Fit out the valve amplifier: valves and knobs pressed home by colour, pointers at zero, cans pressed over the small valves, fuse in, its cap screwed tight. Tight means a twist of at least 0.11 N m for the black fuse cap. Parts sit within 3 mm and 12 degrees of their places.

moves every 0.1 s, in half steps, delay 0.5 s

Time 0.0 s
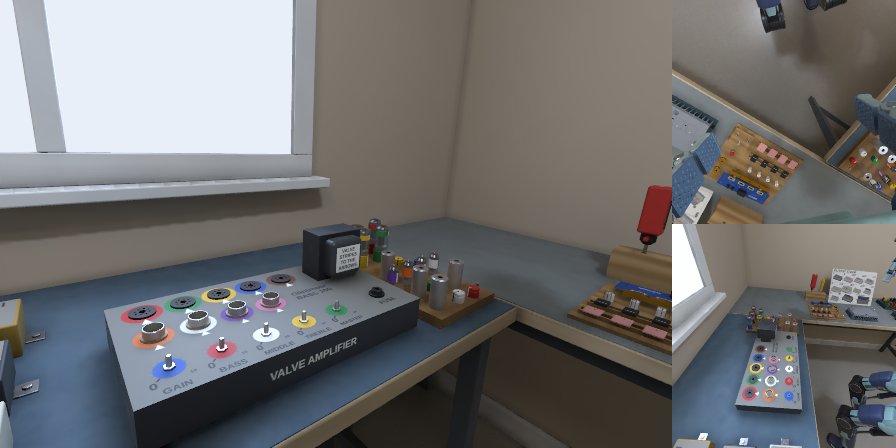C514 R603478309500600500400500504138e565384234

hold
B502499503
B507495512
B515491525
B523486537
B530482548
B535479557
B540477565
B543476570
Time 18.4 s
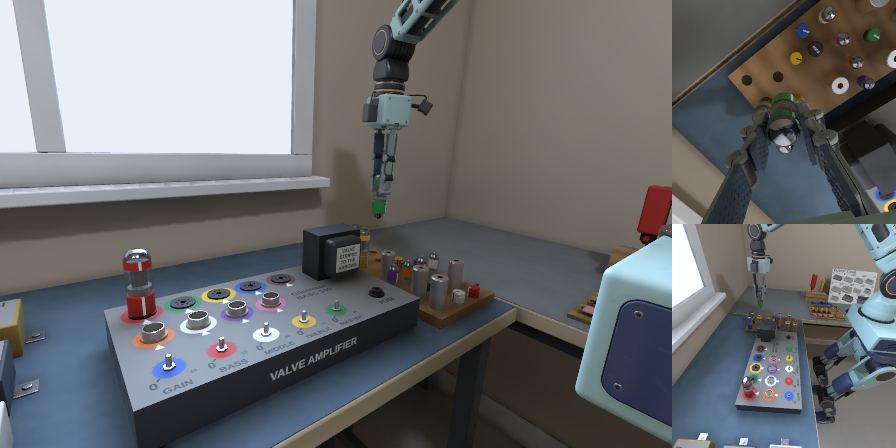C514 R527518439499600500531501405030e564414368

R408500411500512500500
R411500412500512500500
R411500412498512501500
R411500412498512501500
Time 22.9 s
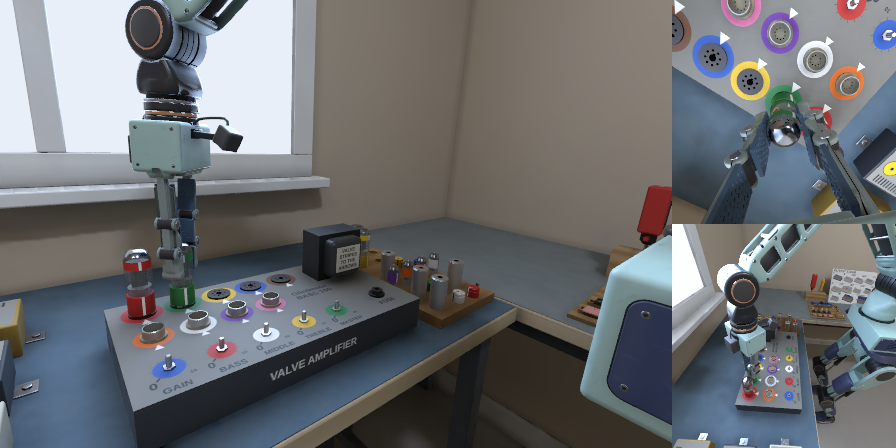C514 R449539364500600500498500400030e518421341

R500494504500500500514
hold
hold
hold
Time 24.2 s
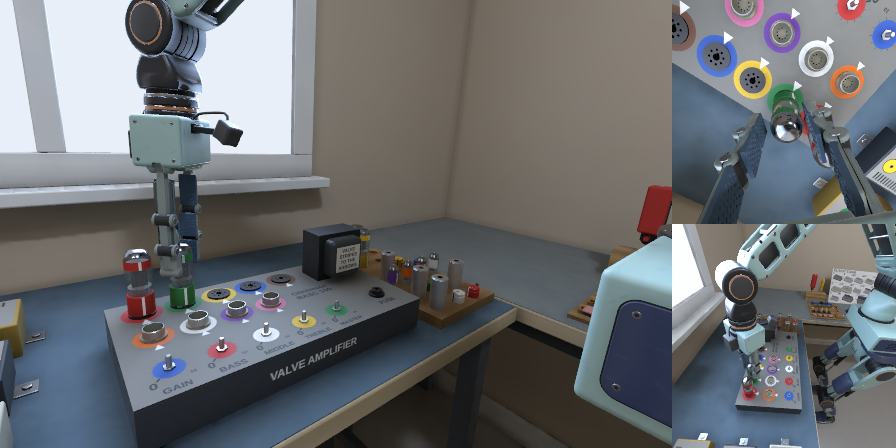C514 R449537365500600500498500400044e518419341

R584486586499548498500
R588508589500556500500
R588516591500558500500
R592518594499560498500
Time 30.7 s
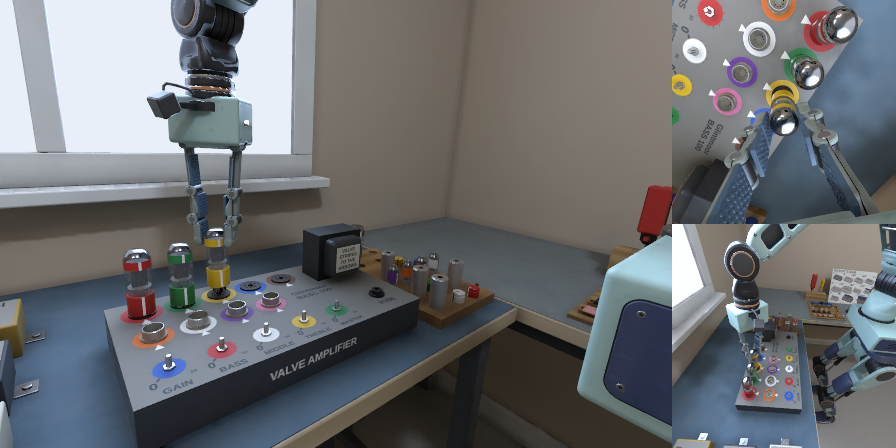C514 R459531372500600501400500509030e520413332

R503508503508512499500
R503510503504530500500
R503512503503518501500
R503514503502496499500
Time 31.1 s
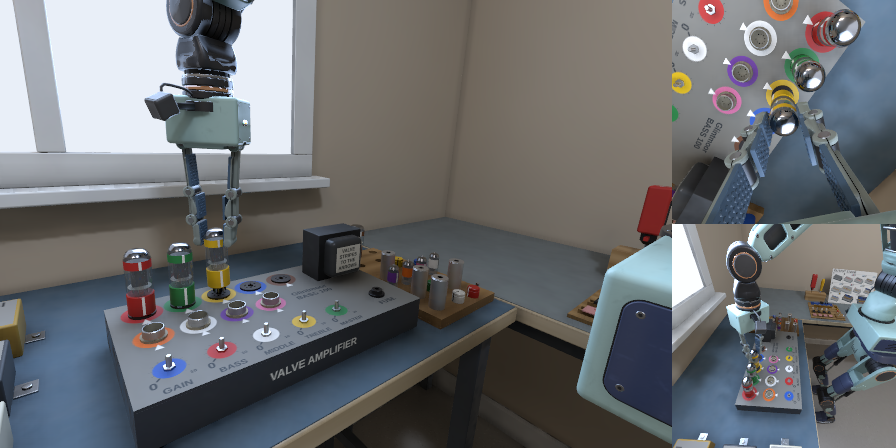C514 R459531372500600504400500505030e520412330

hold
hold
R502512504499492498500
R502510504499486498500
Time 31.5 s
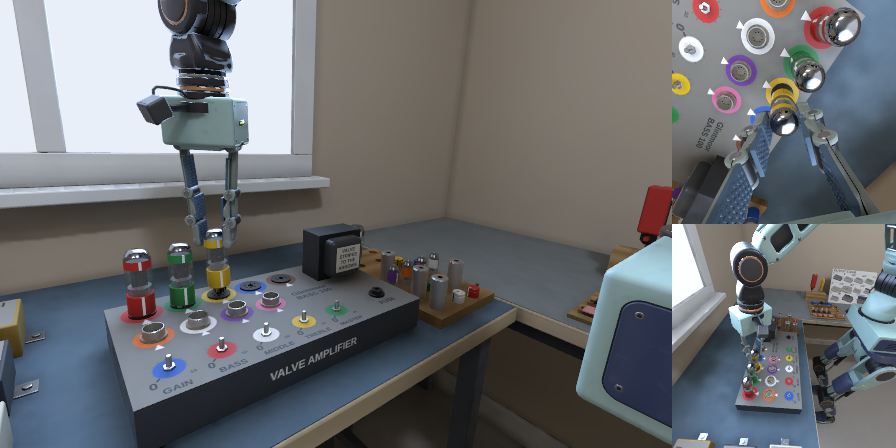C514 R459531371501600508401500513030e519411327

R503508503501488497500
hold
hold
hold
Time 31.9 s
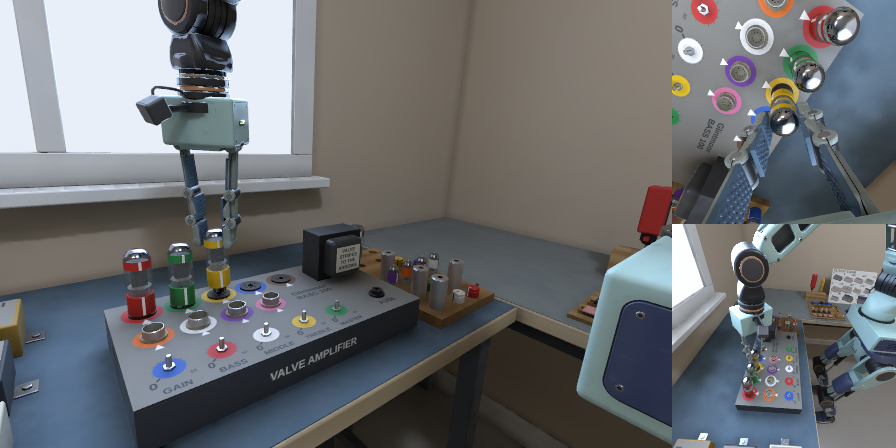C514 R459531371501600508401500510030e519411327

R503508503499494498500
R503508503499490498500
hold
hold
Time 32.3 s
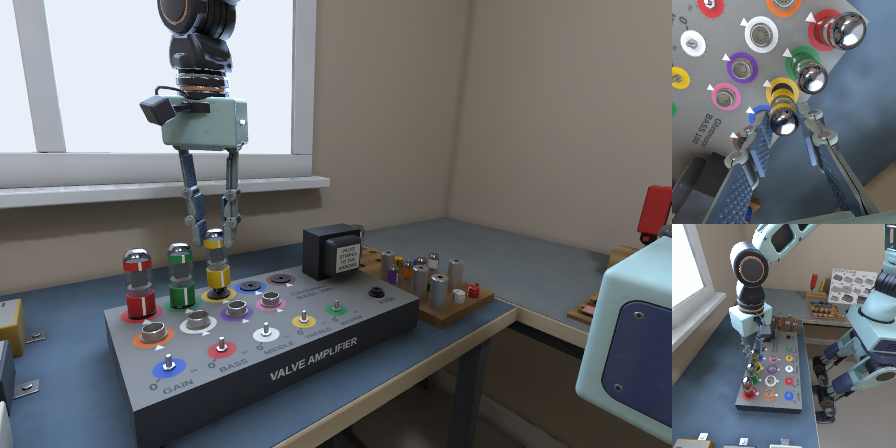C514 R459531371501600509400501503030e519411328

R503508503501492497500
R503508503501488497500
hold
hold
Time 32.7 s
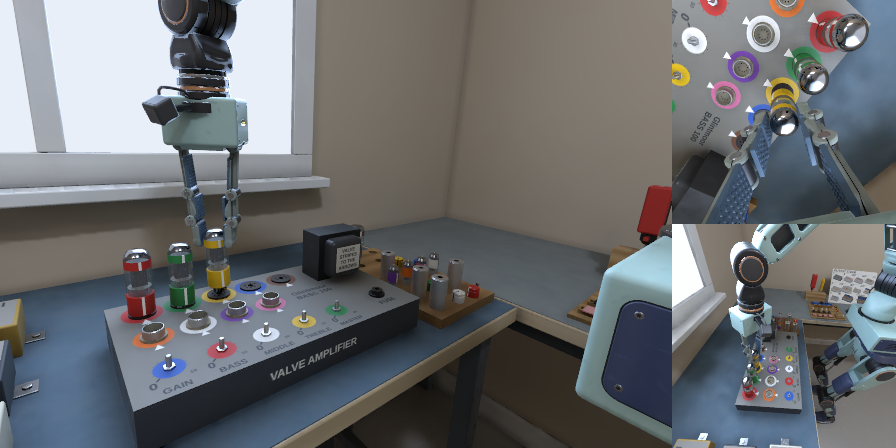C514 R459531371501600508400501500030e520411328

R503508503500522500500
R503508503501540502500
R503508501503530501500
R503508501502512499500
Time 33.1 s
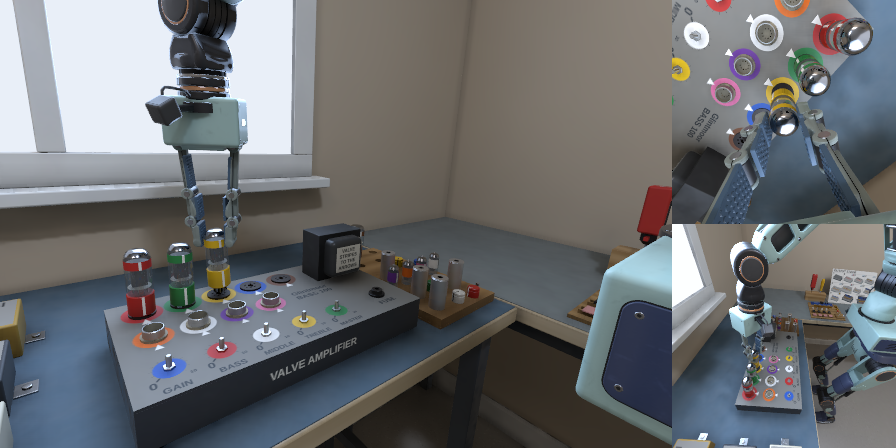C514 R459531371501600508400501494030e520411328

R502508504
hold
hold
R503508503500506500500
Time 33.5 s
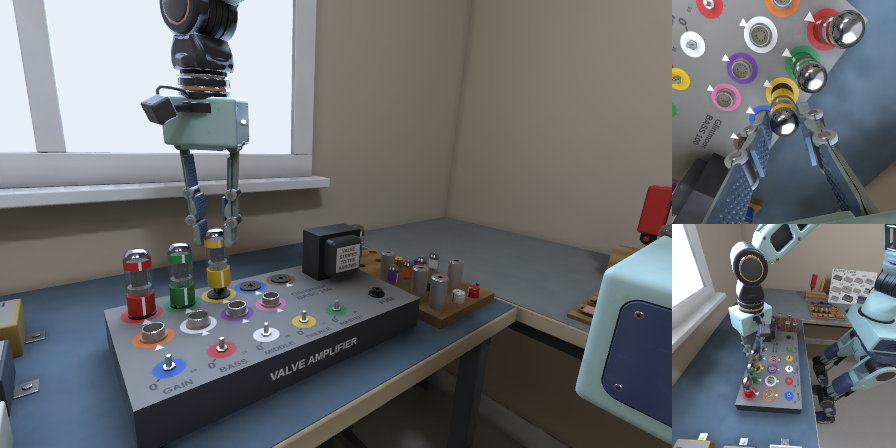C514 R459531372501600508400500509030e519411328

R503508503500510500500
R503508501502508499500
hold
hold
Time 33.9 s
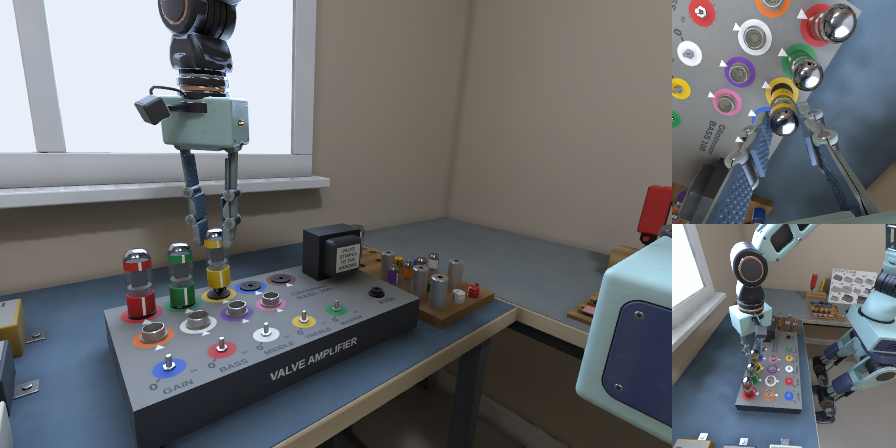C514 R459531371501600508401500514030e519411327

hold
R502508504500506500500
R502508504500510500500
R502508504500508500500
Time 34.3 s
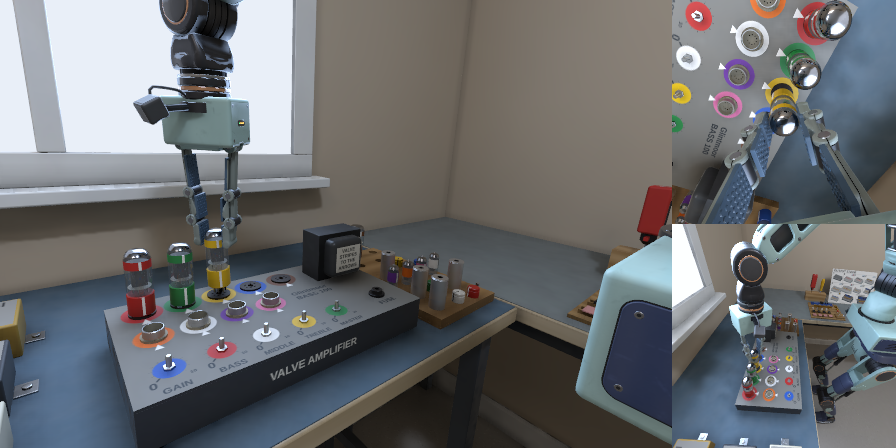C514 R459531371501600508402499519030e519411326

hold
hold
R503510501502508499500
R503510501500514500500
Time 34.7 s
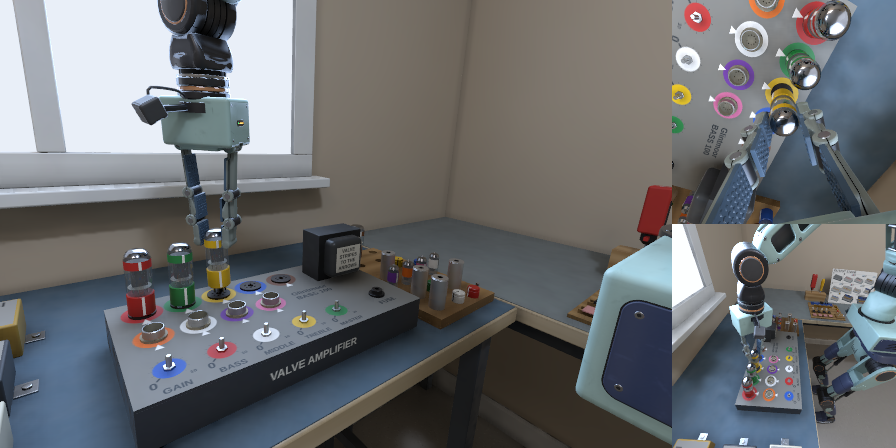C514 R459531371501600508402499522030e519411326

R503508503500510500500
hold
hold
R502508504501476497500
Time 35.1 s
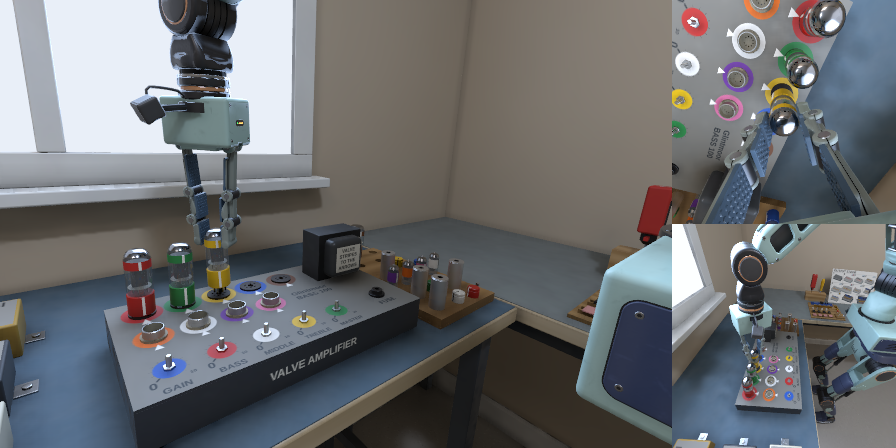C514 R459531372501600508403499524030e519412326

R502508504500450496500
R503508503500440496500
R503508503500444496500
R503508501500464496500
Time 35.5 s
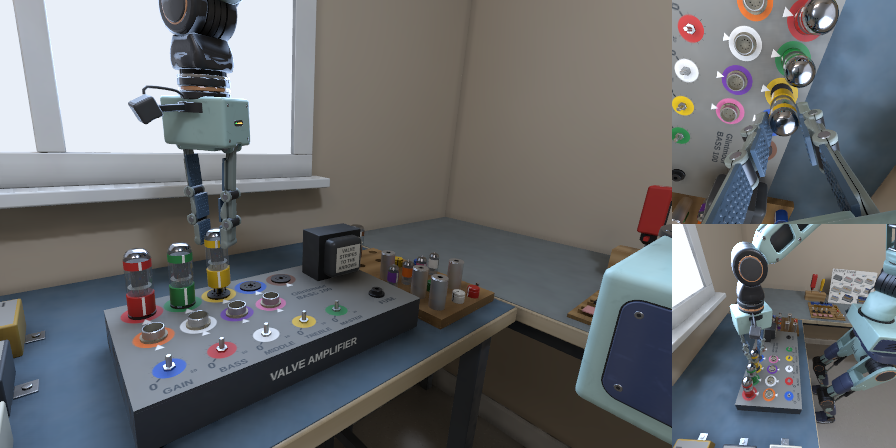C514 R459531372501600508405498531030e518411326

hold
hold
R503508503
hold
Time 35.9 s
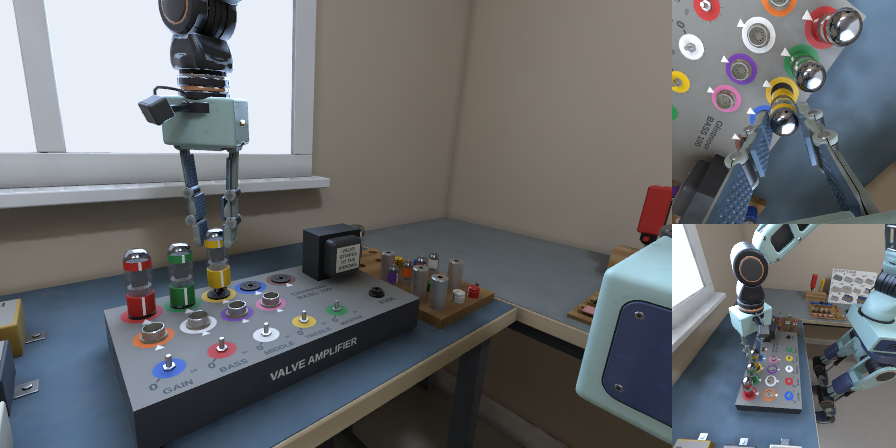C514 R459531372501600509400500502030e520411328

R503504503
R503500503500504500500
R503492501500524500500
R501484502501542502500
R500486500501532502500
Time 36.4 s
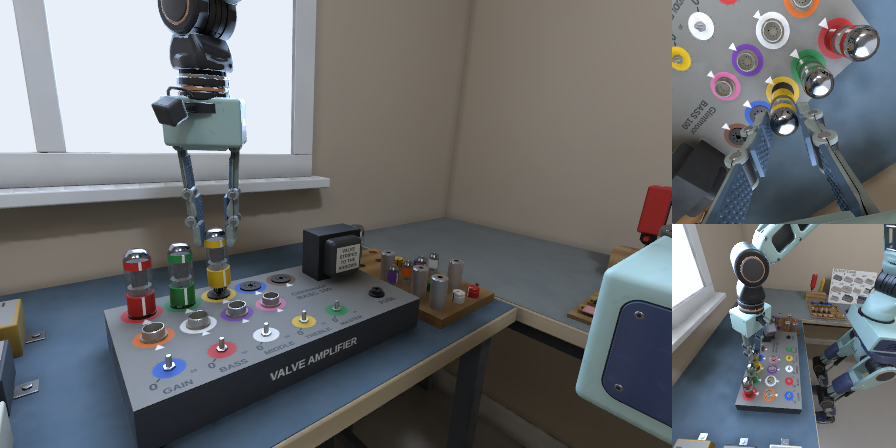C514 R459531372501600509401502486030e520411329

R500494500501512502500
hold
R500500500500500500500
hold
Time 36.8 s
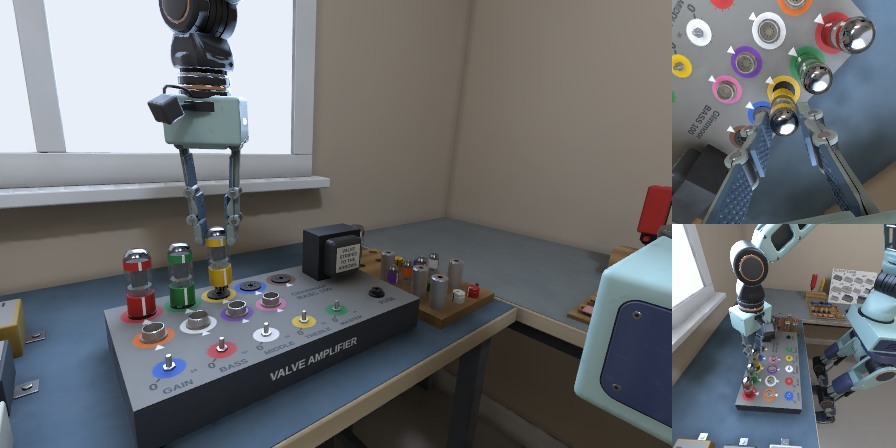C514 R459529372501600509400501503030e520411327

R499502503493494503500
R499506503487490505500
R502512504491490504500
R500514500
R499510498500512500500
